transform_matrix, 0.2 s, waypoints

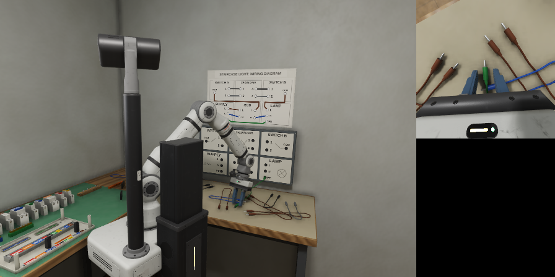R -114 -444 25, 2 28 -96, 100 -6 0, 32. Base. Camera -730 605 556, 61 -78 -16, -79 -62 2
matrix: 0.056 0.998 0.018 -0.114 0.957 -0.059 0.283 -0.444 0.284 0.002 -0.959 0.025; gripper: 0.032
base: 0.000 0.000 0.000

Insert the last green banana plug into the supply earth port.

matrix: 0.059 0.998 0.019 -0.113 0.959 -0.062 0.277 -0.445 0.278 0.002 -0.961 0.015
